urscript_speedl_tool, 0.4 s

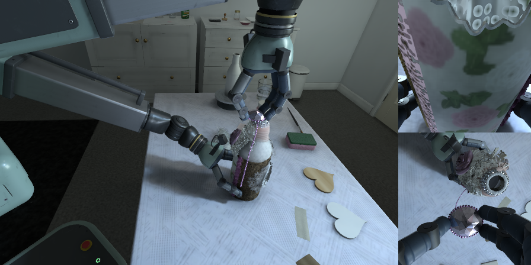R 122 225 371, 2 100 1, 95 -2 31, 30, tips 0 -24 145, 12 23 146, -12 23 146. L 147 482 423, 81 40 -43, -46 0 -89, 88, tips 0 54 146, 12 -50 146, -12 -51 147. Camera 1274, 2 60 80, 100 -4 0

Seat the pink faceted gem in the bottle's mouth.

speedl(in_tool([0.026, 0.065, -0.005, 0.01, 0.00, 0.03]), a=5) # right
rq_move(224) # right
set_thumb([0.000, 0.000, 0.000]) # right
set_index([0.000, 0.000, 0.000]) # right
set_middle([0.000, 0.000, 0.000]) # right
speedl(in_tool([0.000, 0.000, 0.000, 0.00, 0.00, 0.00]), a=5) # left
rq_move(108) # left
set_thumb([0.000, 0.000, 0.000]) # left
set_index([0.000, 0.000, 0.000]) # left
set_middle([0.000, 0.000, 0.000]) # left
